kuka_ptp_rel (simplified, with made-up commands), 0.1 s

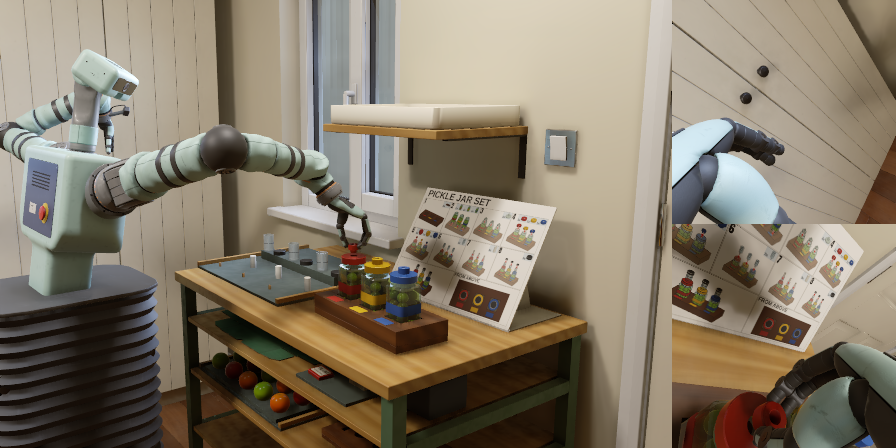R joints 110 102 -108 107 -136 77 -120, 503 -497 177, 0 0 -100, 69 -72 0, 18, tips 13 24 104, 20 54 105, 6 54 105. L joints 125 126 -78 131 -161 155 -160, 305 467 346, 0 -1 -100, -41 -91 1, 81, tips 13 10 103, 18 -89 104, 3 -90 105. Torso joints 199. Base. Camera -505 -1668 525, 62 76 -19, 77 -63 -1

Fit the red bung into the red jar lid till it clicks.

R: PTP_REL {A1 -0.26, A2 -0.10, A3 -0.06, A4 -0.19, A5 0.04, A6 -0.39, A7 0.18}
R: GRIP(2.7)
